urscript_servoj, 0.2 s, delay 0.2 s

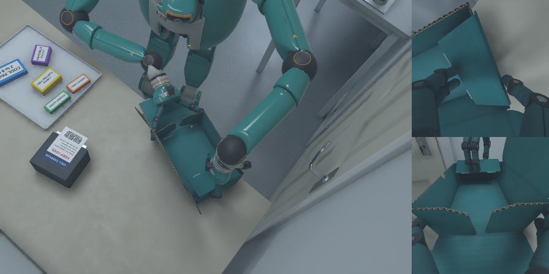R joints 54 24 -68 107 -5 -43 147, 455 158 889, 61 71 -34, 76 -64 2, 126, tips 0 -92 133, 12 97 132, -12 94 135. L joints 92 57 -84 62 101 -81 -132, 592 313 924, -1 -1 -100, 91 41 -1, 71, tips 0 45 145, 12 -43 147, -12 -42 147. Torso joints 474. Base. Camera 992 248 1963, -45 0 -89, -34 93 17
servoj([0.9470, 0.4201, -1.1864, 1.8640, -0.0856, -0.7577, 2.5620]) # right
rq_move(0) # right
set_thumb([0.000, -0.092, 0.133]) # right
set_index([0.012, 0.097, 0.132]) # right
set_middle([-0.012, 0.094, 0.135]) # right
servoj([1.6078, 0.9895, -1.4676, 1.0772, 1.7561, -1.4112, -2.3125]) # left
rq_move(111) # left
set_thumb([0.000, 0.045, 0.145]) # left
set_index([0.012, -0.043, 0.147]) # left
set_middle([-0.012, -0.042, 0.147]) # left
set_torso([0.474])
set_base([0.000, 0.000, 0.0000])

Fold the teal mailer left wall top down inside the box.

servoj([0.9485, 0.4200, -1.1869, 1.8615, -0.0850, -0.7565, 2.5610]) # right
set_thumb([0.000, -0.071, 0.145]) # right
set_index([0.012, 0.073, 0.145]) # right
set_middle([-0.012, 0.074, 0.144]) # right
servoj([1.6146, 0.9991, -1.4791, 1.1097, 1.7529, -1.3949, -2.3347]) # left
rq_move(115) # left
set_index([0.012, -0.042, 0.147]) # left
set_middle([-0.012, -0.041, 0.147]) # left
